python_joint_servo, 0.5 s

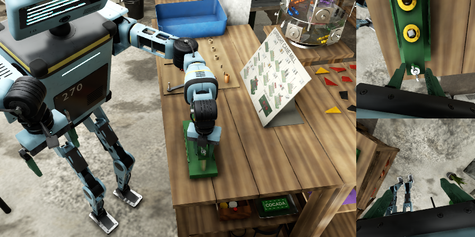R joints 0 136 33 110 132 -81 38, 407 -303 390, 0 0 -100, 0 -100 0, 110. L joints 104 15 -89 62 -94 87 161, 603 106 141, 0 0 -100, 92 40 0, 44. Torso joints 462. Base. Camera 981 -477 1012, -46 54 -71, 79 61 -4
right.servo_j([0.000, 2.369, 0.572, 1.920, 2.303, -1.410, 0.657])
right.gripper.move(0.110)
left.servo_j([1.813, 0.265, -1.556, 1.082, -1.648, 1.514, 2.803])
left.gripper.move(0.044)
torso.move(0.462)
base.move(0.000, 0.000, 0.000)

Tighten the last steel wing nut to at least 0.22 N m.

left.servo_j([1.813, 0.264, -1.556, 1.081, -1.648, 1.514, 2.805])
left.gripper.move(0.000)
